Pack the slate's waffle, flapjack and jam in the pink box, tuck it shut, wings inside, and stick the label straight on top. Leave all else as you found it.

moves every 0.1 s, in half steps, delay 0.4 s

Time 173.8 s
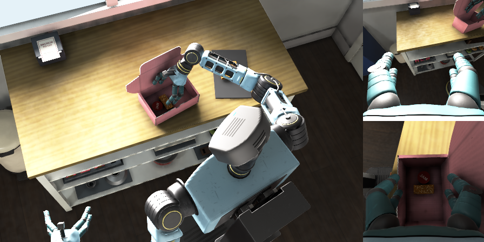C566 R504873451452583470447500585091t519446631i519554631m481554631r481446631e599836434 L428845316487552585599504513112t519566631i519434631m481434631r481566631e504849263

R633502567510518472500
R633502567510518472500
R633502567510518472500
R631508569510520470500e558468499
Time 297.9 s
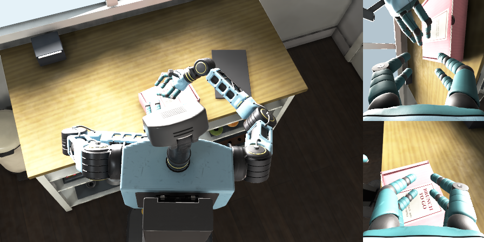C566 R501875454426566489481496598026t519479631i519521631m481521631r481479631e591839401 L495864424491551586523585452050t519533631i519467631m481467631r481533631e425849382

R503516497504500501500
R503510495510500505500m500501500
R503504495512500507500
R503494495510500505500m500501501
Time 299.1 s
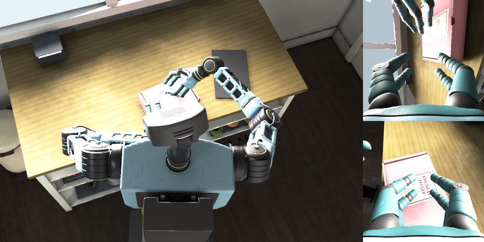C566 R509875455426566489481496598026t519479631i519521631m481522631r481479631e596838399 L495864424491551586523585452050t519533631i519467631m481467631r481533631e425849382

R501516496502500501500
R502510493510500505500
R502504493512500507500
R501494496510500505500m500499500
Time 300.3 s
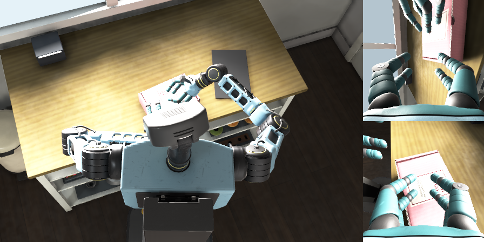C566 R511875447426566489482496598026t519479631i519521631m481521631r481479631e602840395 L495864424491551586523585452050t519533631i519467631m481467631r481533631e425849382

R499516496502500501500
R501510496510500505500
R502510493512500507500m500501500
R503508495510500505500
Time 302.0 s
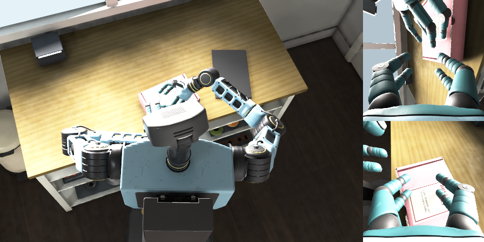C566 R504876443425566490482495598048t519467631i519532631m481535631r481463631e599842395 L495864424491551586523585452050t519533631i519467631m481467631r481533631e425849382

R567432557
R564436552
R552448541
R538462528
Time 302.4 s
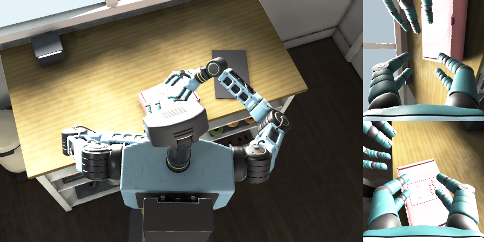C566 R512866449425566490482494598049t519467631i519533631m481534631r481465631e602837397 L495864423491551586523585452050t519533631i519467631m481467631r481533631e425849382

R522476516
hold
hold
hold
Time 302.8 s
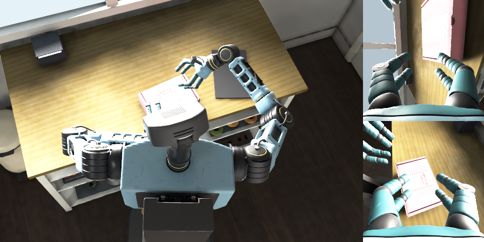C566 R522856458425566490482494598049t519467631i519533631m481533631r481466631e604832400 L495864423491551586523585452050t519533631i519467631m481467631r481533631e425849382

hold
L498492501
L495484506
L489470514
L487456520
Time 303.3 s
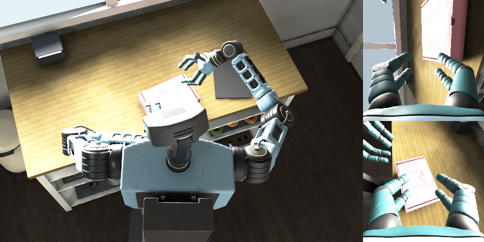C566 R524854459425566490482494598049t519467631i519533631m481533631r481466631e604830400 L495864423491551586523585452050t519533631i519467631m481467631r481533631e425849382

L485448525
L485444527
L486452523
L488464516
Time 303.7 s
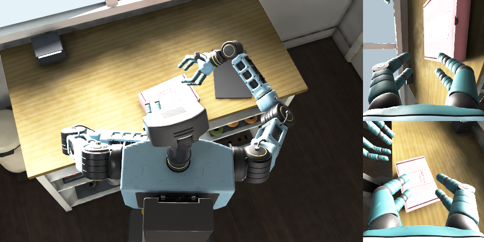C566 R524854459425566490482494598049t519467631i519533631m481533631r481466631e604830400 L494861425491551586523585452050t519533631i519467631m481467631r481533631e425849383

hold
L497490503
hold
hold
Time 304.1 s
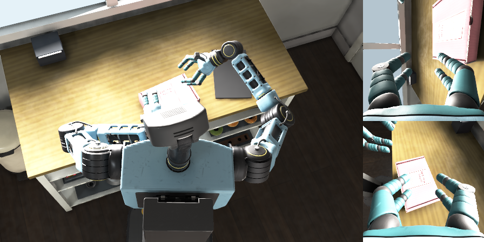C566 R524854459425566490482494598049t519467631i519533631m481533631r481466631e604830400 L492853429491551586523585452050t519533631i519467631m481467631r481533631e424846385

hold
hold
hold
L499498496
hold
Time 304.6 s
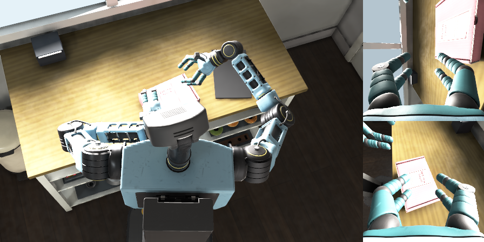C566 R524854459425566490482494598049t519467631i519533631m481533631r481466631e604830400 L491851430491551586523585452050t519533631i519467631m481467631r481533631e423845386

hold
L501500496
Le500496506
hold
L499498498
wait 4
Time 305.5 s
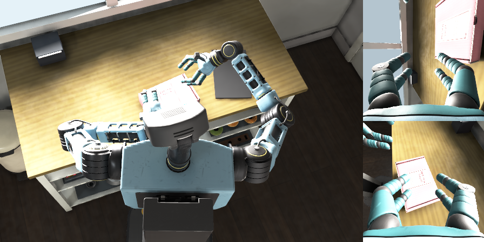C566 R524854459425566490482494598049t519467631i519533631m481533631r481466631e604830400 L491852430491551586523585452050t519533631i519467631m481467631r481533631e423845386

hold
hold
hold
hold
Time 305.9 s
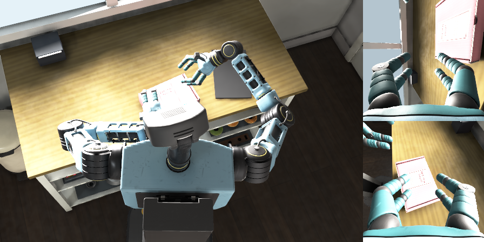C566 R524854459425566490482494598049t519467631i519533631m481533631r481466631e604830401 L491851430491551586523585452050t519533631i519467631m481467631r481533631e423845386

hold
hold
hold
hold
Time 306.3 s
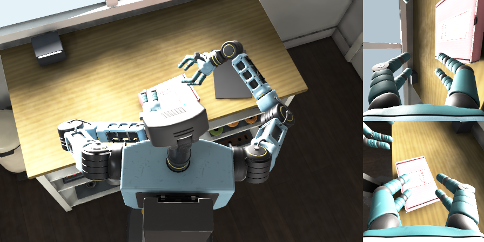C566 R524854459425566490482494598049t519467631i519533631m481533631r481466631e604830401 L491851430491551586523585452050t519533631i519467631m481467631r481533631e423845386

done
